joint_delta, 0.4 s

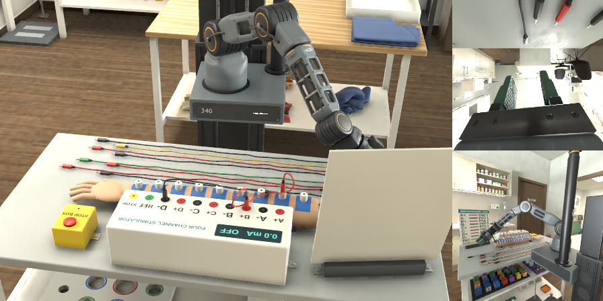R joints -35 56 73 71 42 63, 524 465 121, 0 77 -64, -99 -10 -12, 44. Torso joints 518. Base. Camera 1871 183 1035, -83 -8 -54, -10 99 0

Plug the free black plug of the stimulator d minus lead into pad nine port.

R464618391635475520500 B500500500
